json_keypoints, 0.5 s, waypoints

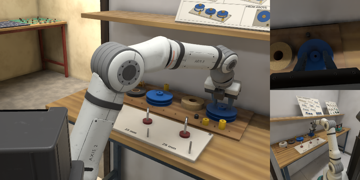R 400 -530 49, 39 -32 -87, -63 -77 0, 44. Base. Camera -397 -123 438, 92 -9 -38, -9 -100 3
{"arm": {"points": [354.0, -492.5, 153.4, 420.8, -505.6, 49.5, 380.1, -555.3, 49.4]}, "base": [0.0, 0.0, 0.000]}

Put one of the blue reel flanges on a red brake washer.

{"arm": {"points": [354.2, -492.5, 150.3, 412.7, -515.6, 46.4, 388.5, -545.1, 46.3]}}
